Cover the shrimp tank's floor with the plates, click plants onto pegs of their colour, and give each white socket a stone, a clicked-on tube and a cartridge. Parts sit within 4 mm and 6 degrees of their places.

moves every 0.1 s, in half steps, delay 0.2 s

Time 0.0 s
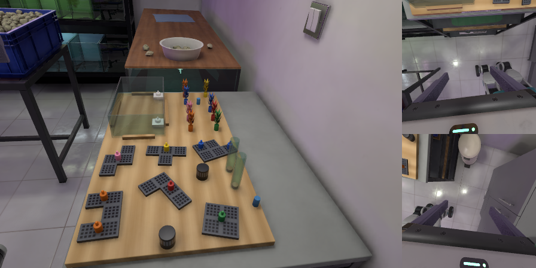C537 R453564225500600500523500403128e381494203 L369564399500600500523500403128e304491436

hold
R493500507
R481500514
R471500521
R466500528
R466500528
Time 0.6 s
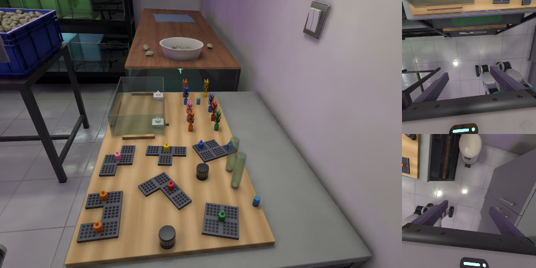C537 R450564227500600500523500403128e380494202 L369564399500600500523500403128e304491436

R473500521
R483500513
hold
hold
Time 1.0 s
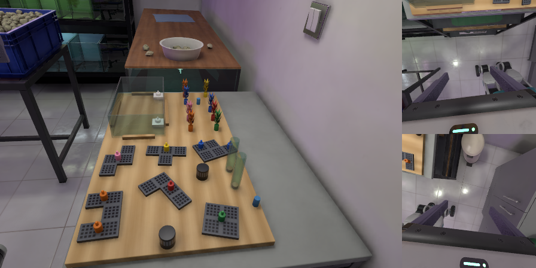C537 R444564232500600500523500403128e376493200 L369564399500600500523500403128e304491436

hold
B504500497
B513500491
B526500482
B538499474
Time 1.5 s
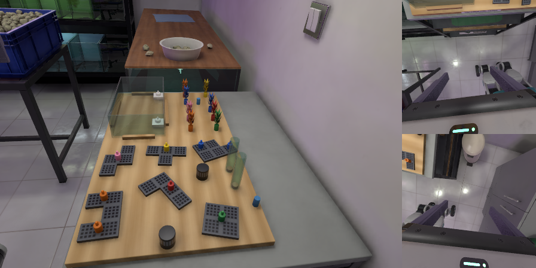C537 R443564232500600500522500403128e376493199 L370564399500600500523500403128e305491437

B548498467
R500502498 B556498462
L502500498 B561498458
B562498457
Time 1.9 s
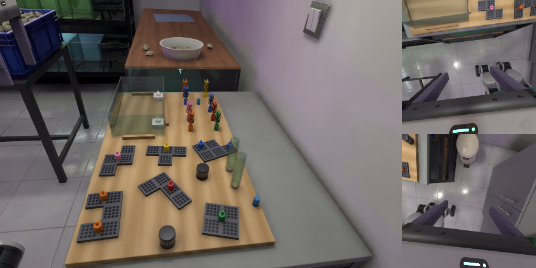C537 R452564225500600500515500401128e383493198 L391564397500600500516500401128e329491439

B561498458
B557498460
B551498464
B542498471
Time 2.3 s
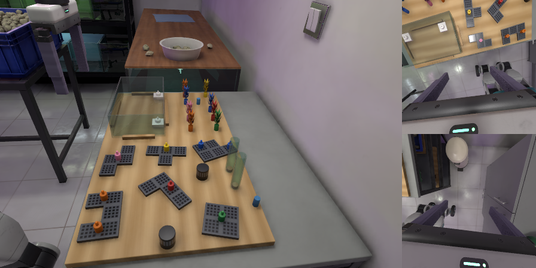C537 R467565212500600500502500400128e394493193 L429564390500600500503500400128e373491440

B531499478
B519500487
R500498502 B507500495
R500498502
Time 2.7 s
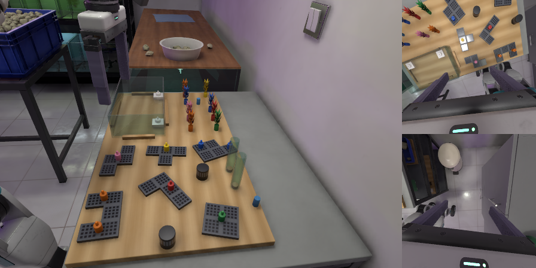C537 R477565200500600500493500400128e402493189 L456564382500600500493500400128e404491436

hold
hold
hold
hold
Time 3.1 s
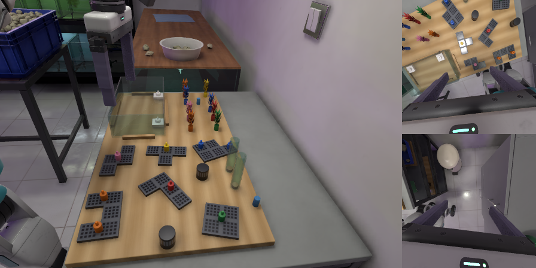C537 R477564200500600500492500400128e403493189 L457564381500600500492500400128e407491436

hold
hold
L502500502
L501498504500496500500
L502498509498492498500
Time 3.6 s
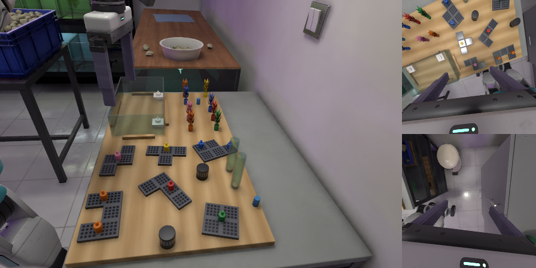C537 R477565199500600500492500400128e403493189 L458564381500600500492500400128e407491436

L505498515496490497500e484508509
L508496520496486497500e482508509
L508496522496482497500e481512512
L509496526494480499500e479516514
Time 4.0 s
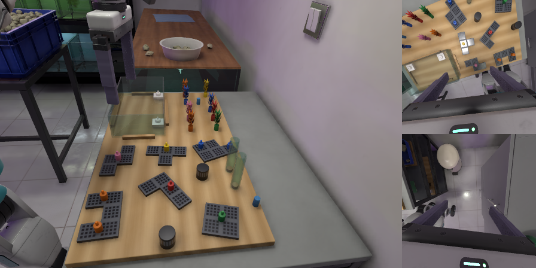C537 R477565199500600500492500400128e403493189 L458564383501600499497499400128e405492437

L508496530492478498500e474520515
L508500530490476498500e472526519
L508500530490474498500e474528519
L508504530490472498500e476532518
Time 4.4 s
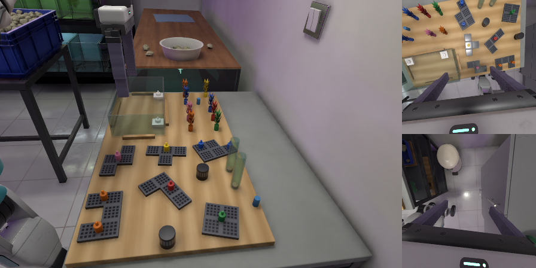C537 R477565199500600500492500400128e403493189 L460563389503600494512494401128e400496441

L508506528488472500500e476538518
L509510526485472501500e482544517
L510514522485474501500e484546517
L511516517485474503500e491548514
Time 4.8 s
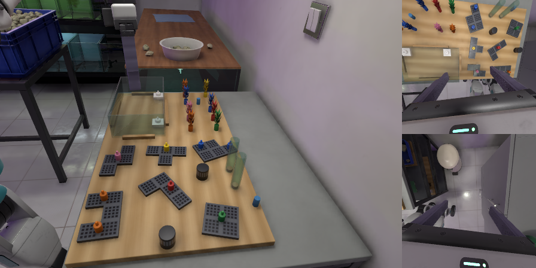C537 R477565199500600500492500400128e403493189 L462564395507599486533485407128e394504445

L512520511485476505500e497554514
L514522503485478505500e504554511
L515524495484480507500e511552508
L517526489484482507500e519554506
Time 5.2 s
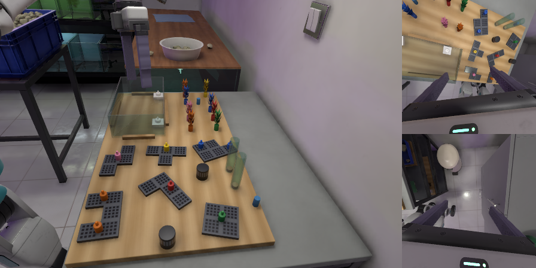C537 R477565199500600500492500400128e403493189 L464567399508596475551474418128e392515448

L518526481486486509500
L522522474488490510500
L523524470492490511500e544540495
Re500494500 L525520466494492509500e547530491
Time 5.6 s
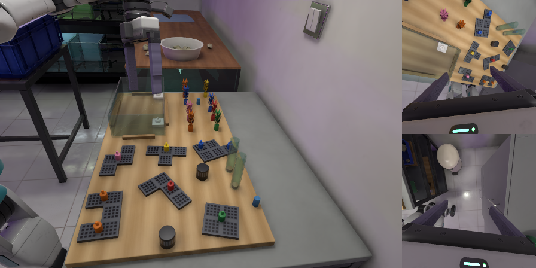C537 R477565200500600500492500400128e403493189 L468572397508594466562468428128e396527449

Re500498502 L526516464498496510500e549520488
L526512462500496508500e554516487
L526510464504496509500e554506485
L523508468507498507500e553498482
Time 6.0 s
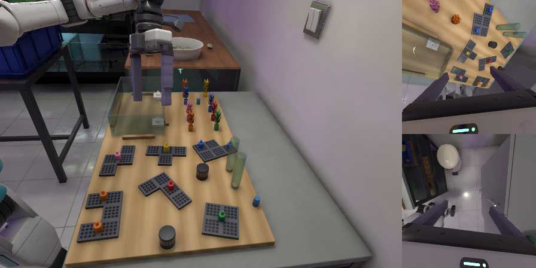C537 R477565200500600500492500400128e403492189 L474577389502592460569470434128e407534448

L524502470509500506500e551488482
L523500476511498504500e549482479
L524498482514496503500e545478481
Re498500500 L521496486516498501500e541472478
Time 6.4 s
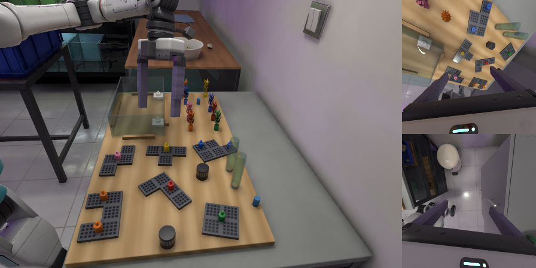C537 R477564200500600500492500400128e403492189 L479579382497593464572477434128e419534444

L522494492518496500500e535468479
L521490496518496500500e531468480
L520488500516496499500e527464479
L520488504517494497500e522464480
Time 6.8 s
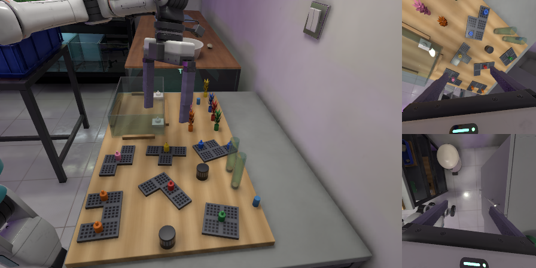C537 R477565199500600500492500400128e403492189 L484578379496597476574487434128e428528439

L519486508517494497500e518470483
L516486509515494497500e513472486
L513488509513494497500e509472487
L513488509511496496500e506474489
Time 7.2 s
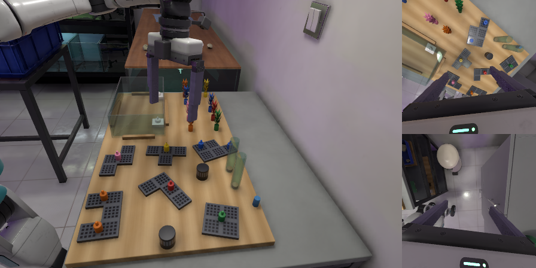C537 R477564199500600500492500400128e403492189 L489575380497599489576495435128e433520434

L511488508509496498500e506482491
L507492507506498499500e504484493
L505496505504498499500
hold
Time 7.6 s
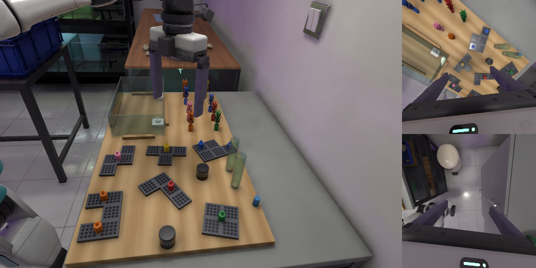C537 R477564199500600500492500400128e403492189 L491572382499600498579499438128e435515432

L500498500
hold
hold
L498490500500500500460
L494486501502498500460
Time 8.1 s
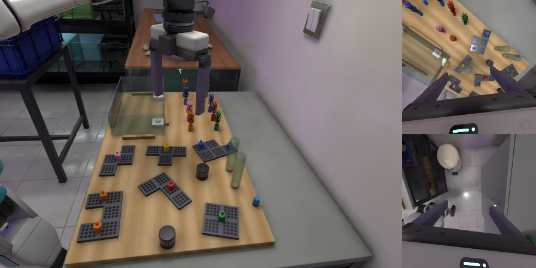C537 R477564199500600500492500400128e403492189 L492572383500600500579500439128e435514431

L487512503502494500460
L478548508500488500500
L473576511498484500460
L472586508500482500460
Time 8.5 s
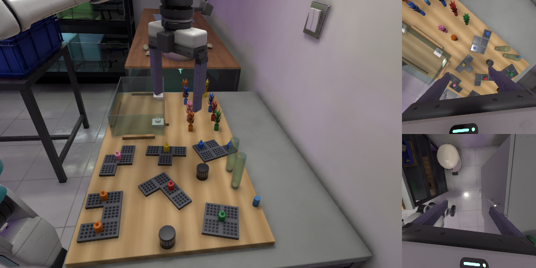C537 R477565199500600500492500400128e403492189 L490571383500600500580500441107e435514432

L476586505500486500467
L483578505500490500500
L489568504e497516504
L496556501e500510502
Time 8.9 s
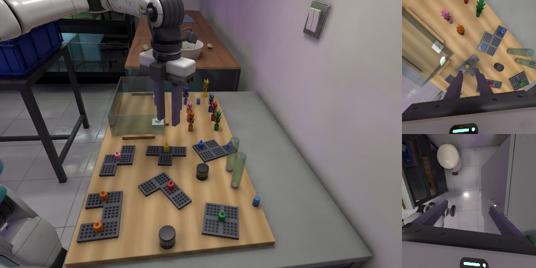C537 R477564199500600500492500400128e403492189 L485589384500600500587500451034e430521436

L500540500
L498526500
L500512500
hold
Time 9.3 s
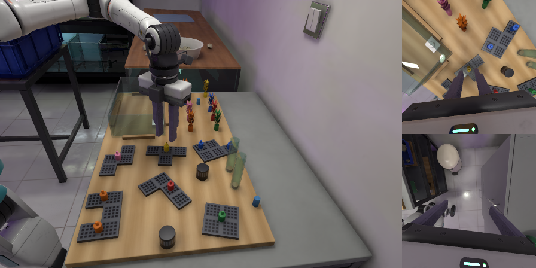C537 R477564199500600500492500400128e403492189 L483602385500600500588500452034e430524437

hold
hold
hold
L500522500500498500500
L500542502
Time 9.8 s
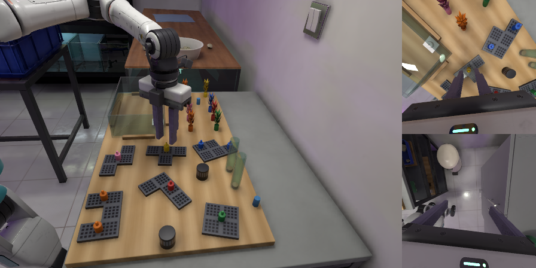C537 R477565199500600500492500400128e403492189 L483603385500600500588500452034e430524437

L500542502
L502528500500500500466
L500516498
L500508500
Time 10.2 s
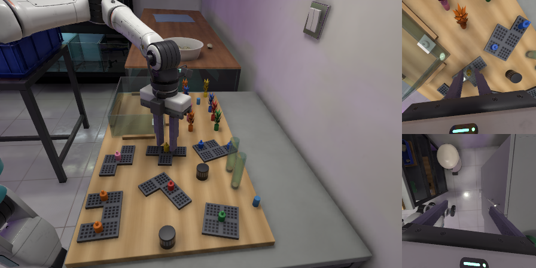C537 R477565200500600500492500400128e403492189 L483611385500600500588500453034e431527437

hold
hold
hold
hold
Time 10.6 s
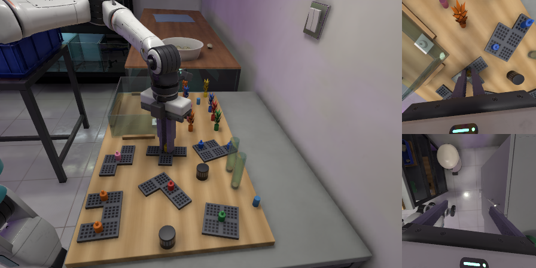C537 R477564199500600500492500400128e403492189 L483612385500600500588500453015e432527436

hold
L500476500
L500450500
L498428502
L497416505
L494418517e480474510
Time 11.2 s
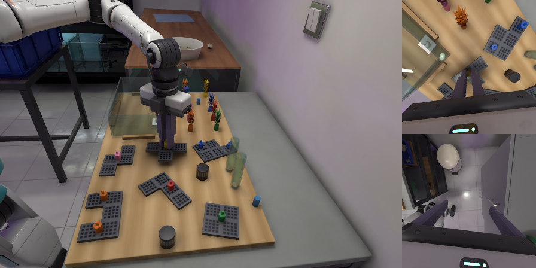C537 R477565200500600500492500400128e403492189 L483607385500600500588500453015e431526437

L487432534
L479446555500498500500
L473458572500496500500
L468472585
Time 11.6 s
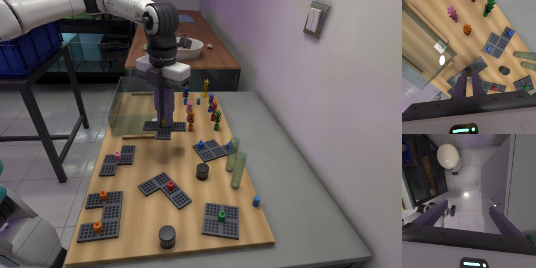C537 R477565199500600500492500400128e403493189 L482590389500600500588500453015e426521439

L467486593502496502500
L466496595502494502500
L464498597
L463500599502496500500
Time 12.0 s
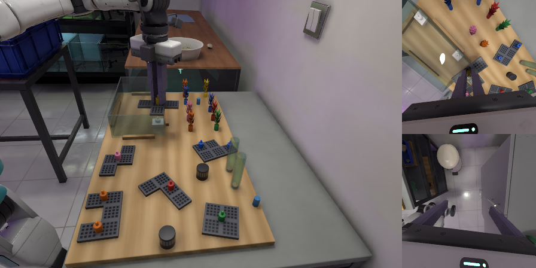C537 R477564199500600500492500400128e403493189 L475583407500600500590500456015e411525446

L464500597502494500500
L464500597502494500500
L464500597502496500500
L464500597502496500500
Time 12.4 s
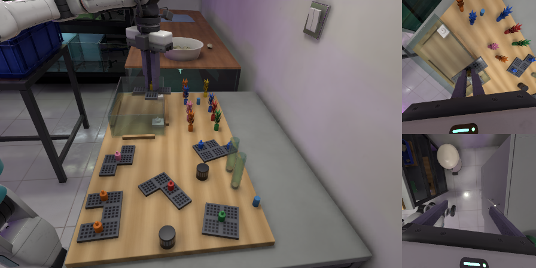C537 R477564200500600500492500400128e403493189 L467583428500600500591500459015e396531450

L467502593502496500500e464520499
L469516579e472520498
L477532561500498500500e478518498
L489554534e480510498
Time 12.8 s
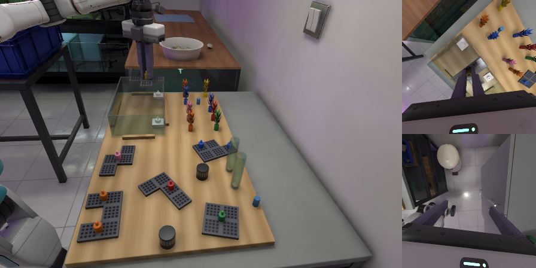C537 R477565199500600500492500400128e403493189 L458583450500600500592500462015e386535450

L497572514
L500574502
L500562498
L500546500
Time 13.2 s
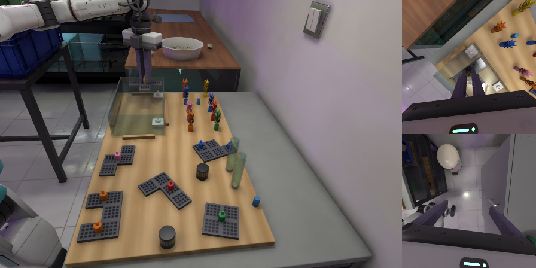C537 R477564200500600500492500400128e403492189 L455594458499600500593501463015e382538449

L500530500
L500514498
hold
L500500500
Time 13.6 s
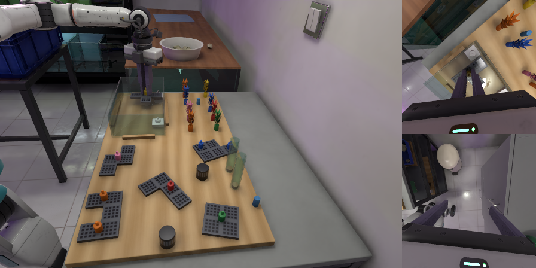C537 R477565200500600500492500400128e403492189 L455605458500600500593500463015e381538449

hold
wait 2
L504510501
L508522502
L506526501
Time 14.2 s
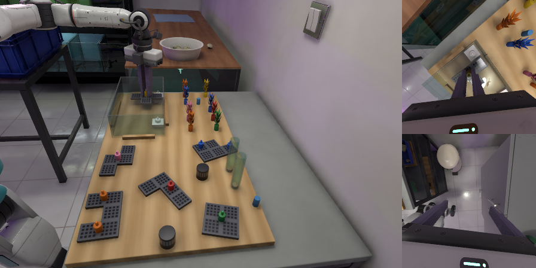C537 R477565199500600500492500400128e403492189 L455606458500600500593500463015e381538449

L502522500
L500512500
hold
hold
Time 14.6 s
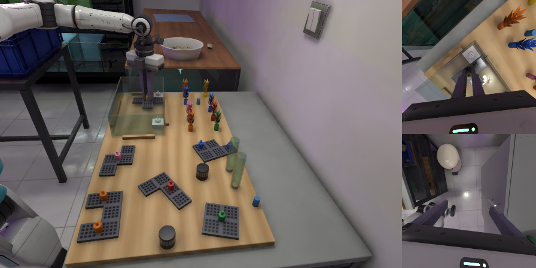C537 R477565200500600500492500400128e403492189 L456611458500600500593500463015e382537449

hold
hold
L500500500500500500510
hold
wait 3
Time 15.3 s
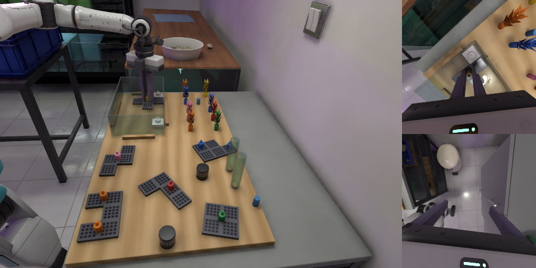C537 R477565199500600500492500400128e403492189 L456611458500600500593500463025e382537449

hold
L500488500
L500464500e496506499
L503440495e500506500
L509426484e512502500
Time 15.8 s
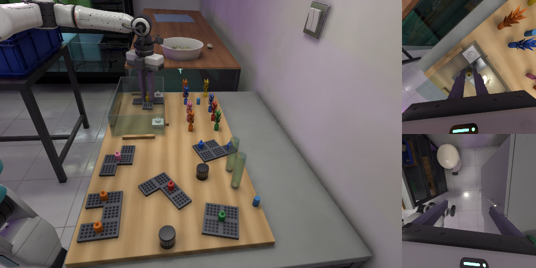C537 R477565200500600500492500400128e403492189 L456609458500600500593500463025e382537449

L517430467500500500510
L527442448502498500500
L533460429
L542476413
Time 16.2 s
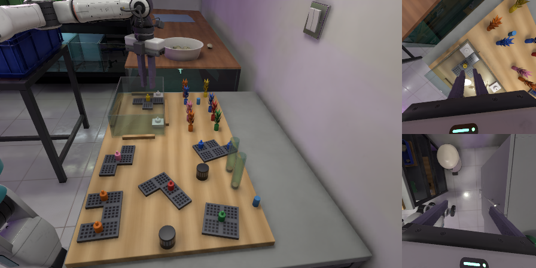C537 R477564200500600500492500400128e403492189 L459594453500600500593500463025e383537450

L546490405498498502500
L546498403
L546502403
L546502403498498498500
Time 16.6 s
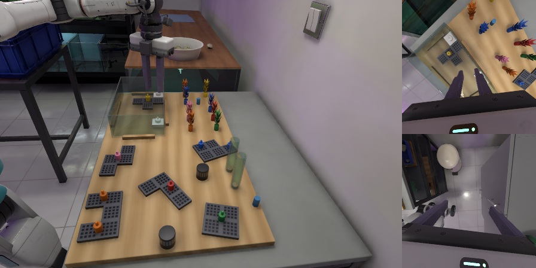C537 R477565199500600500492500400128e403492189 L468590434499600501593501464035e394532450

L547502401
L546502403500498500500e579472473
L546502403500498500500e578466467
L548502404498498500500
